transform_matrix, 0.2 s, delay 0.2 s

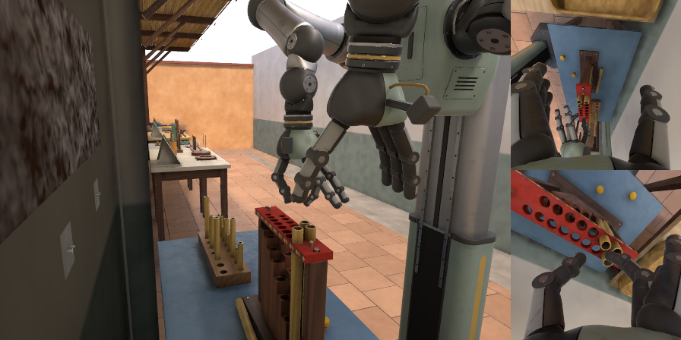R 427 92 369, -1 3 -100, -62 79 3, 27, tips 0 -23 145, 23 94 136, 0 21 147, -23 95 135. L 475 356 461, -1 -17 -99, 100 -1 -1, 126, tips 0 76 145, 23 -74 147, 0 -74 147, -23 -74 147. Base. Camera 728 721 567, -30 -93 -20, -95 31 0
right matrix: -0.787 -0.617 -0.011 0.427 -0.617 0.787 0.028 0.092 -0.008 0.029 -1.000 0.369; gripper: 0.027; thumb: 0.000 -0.023 0.145; index: 0.023 0.094 0.136; middle: 0.000 0.021 0.147; ring: -0.023 0.095 0.135
left matrix: 0.005 1.000 -0.012 0.475 0.986 -0.007 -0.169 0.356 -0.169 -0.011 -0.986 0.461; gripper: 0.126; thumb: 0.000 0.076 0.145; index: 0.023 -0.074 0.147; middle: 0.000 -0.074 0.147; ring: -0.023 -0.074 0.147
base: 0.000 0.000 0.000

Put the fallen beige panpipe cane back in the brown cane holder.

right matrix: -0.931 -0.364 -0.014 0.450 -0.365 0.929 0.055 0.046 -0.007 0.056 -0.998 0.373; index: 0.023 0.102 0.130; ring: -0.023 0.103 0.129
left matrix: 0.005 1.000 -0.013 0.476 0.986 -0.007 -0.167 0.356 -0.167 -0.012 -0.986 0.461
